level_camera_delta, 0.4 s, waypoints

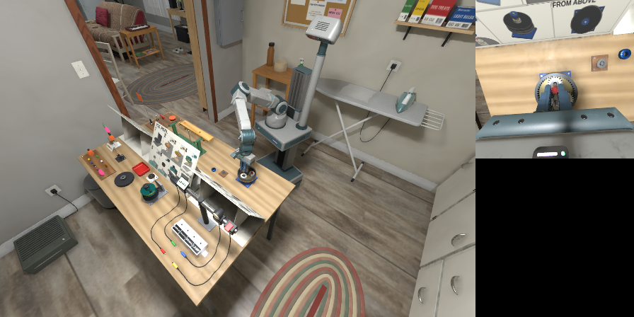R 24 866 751, -8 99 -11, -75 1 67, 12. Base. Camera 1811, -1 72 69, 100 1 0

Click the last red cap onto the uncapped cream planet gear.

R498528499500500500488 B500500500
